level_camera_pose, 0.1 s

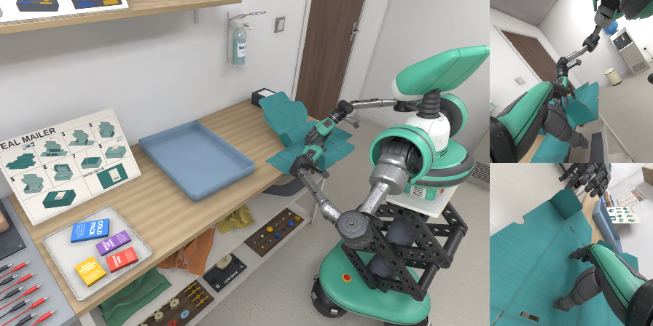R 415 843 1297, -21 96 20, -74 -2 -67, 95, tips 18 -9 123, 25 96 127, 4 107 126, -13 107 122, -28 104 102. L 369 792 1078, 36 77 52, -42 64 -65, 96, tips 15 12 123, 21 -106 124, 4 -106 125, -13 -107 122, -28 -104 102. Base. Camera 1643, 3 61 79, 100 -5 0
R604711574479596520426498433095t500500500i500500500m500500500r500500500l500500500 L592698519536577552458564435096t500500500i500500500m500500500r500500500l500500500 B500500500

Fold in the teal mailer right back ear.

R605709574489599511424499435094t498498501i502496501 L591691521530587540450549429096t500500501
